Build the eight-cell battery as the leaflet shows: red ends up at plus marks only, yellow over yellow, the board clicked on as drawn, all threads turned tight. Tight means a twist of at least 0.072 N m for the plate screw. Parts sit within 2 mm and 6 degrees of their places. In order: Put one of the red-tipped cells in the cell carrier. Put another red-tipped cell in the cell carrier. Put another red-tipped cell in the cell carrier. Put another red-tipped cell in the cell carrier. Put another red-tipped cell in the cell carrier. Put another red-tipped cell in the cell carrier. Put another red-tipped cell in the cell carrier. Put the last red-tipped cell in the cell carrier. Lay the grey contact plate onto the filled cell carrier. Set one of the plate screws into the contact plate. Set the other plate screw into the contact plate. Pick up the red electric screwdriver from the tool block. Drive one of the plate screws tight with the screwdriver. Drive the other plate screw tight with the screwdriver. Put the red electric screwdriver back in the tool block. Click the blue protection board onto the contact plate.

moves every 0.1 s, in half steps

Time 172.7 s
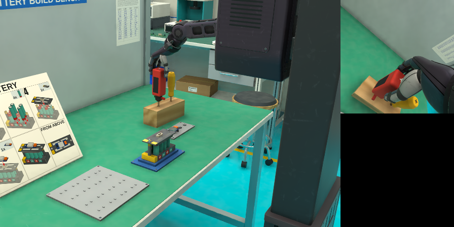C521 R493600619500600501420500560057t513505605i517574606m504575606r490575602l477575592e565541568

R501536496t500499500
R501526498t500513500i500493500m500495499
R501518496t500505500i500498500m500499499
R501510498t500514499i500493500m500496500
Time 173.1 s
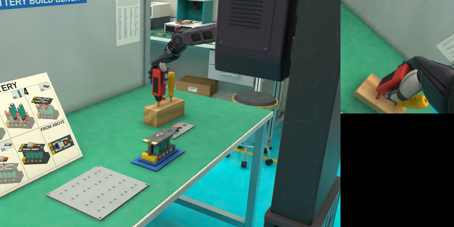C521 R493607619501600500420500560047t513511605i518570606m504572605r490574602l478573592e563543567

Rt500494499i500504499m500502500
R499498497i500504500
Rt500490500
Rt500505500i500495500m500495500r500495500l499498500
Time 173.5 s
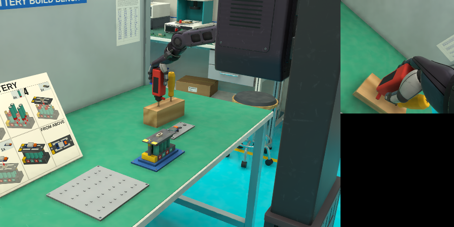C521 R493607619500600501420500560055t513506604i518573605m504573605r490574602l478573592e563544567

Rt500506500i500495500m500495500l499498500
Rt500505500i500495500m500495500r500495500l499498499
Rt500504500i500495500m500495500r500495500
Rt500504500i500495500m500495500r500495500
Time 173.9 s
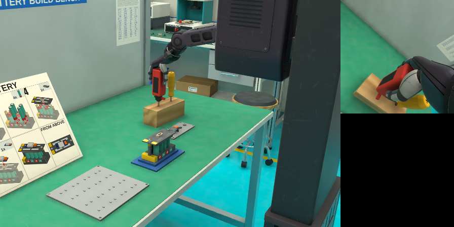C521 R493607619500600501420500560043t513512605i518567605m504567605r490568602l477569592e563544567

Ri500495500m500495500r500495500l500498499
Rt500499500i500499500m500498500r500495500l500495500
Rt501518497i500491499m500496499r500495500l500492500
R501498496t503536488i499482496m500492498r500495499
